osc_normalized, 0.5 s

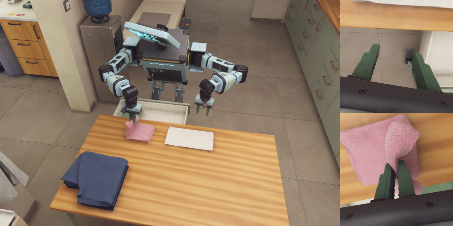R 630 -98 914, 9 -1 -100, -4 -100 0, 8. L 487 326 915, 3 -4 -100, -17 -98 4, 52. Base. Camera 1671 326 2033, -71 -13 -69, -17 98 0

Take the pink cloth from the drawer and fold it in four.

[0.032, 0.256, -0.167, -0.185, -0.061, -0.068, 0.93, 0.000, 0.000, 0.000, 0.000, 0.000, 0.000, 0.05, 0.000, 0.000, 0.000]
